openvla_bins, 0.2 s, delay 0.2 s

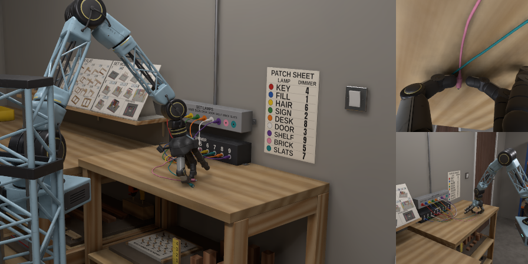R -29 182 2058, 22 96 17, 32 -23 92, 17, tips 0 -23 158, 30 123 158, 0 18 160, -30 121 160. Base. Camera 573, 1 -98 -19

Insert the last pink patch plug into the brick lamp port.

128 128 129 128 128 128 20 128 128 128 128 128 128 128 126 128 128 128 128 128 128 128
